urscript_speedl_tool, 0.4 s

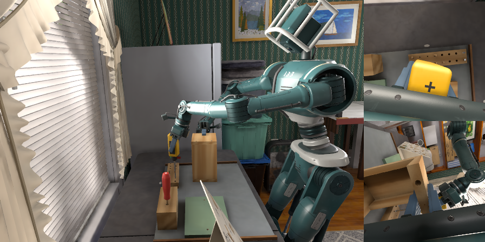R 96 395 1291, -8 0 -100, 0 -100 0, 15. L -58 410 1178, -35 93 11, 31 0 95, 42. Base. Camera 1351, -1 23 97, 100 4 0

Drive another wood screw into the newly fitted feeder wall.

speedl(in_tool([0.000, 0.000, 0.000, 0.00, 0.00, 0.00]), a=5) # right
rq_move(255) # right
speedl(in_tool([0.009, 0.001, -0.023, 0.00, 0.00, 0.00]), a=5) # left
rq_move(182) # left
set_base([0.000, 0.000, 0.000])
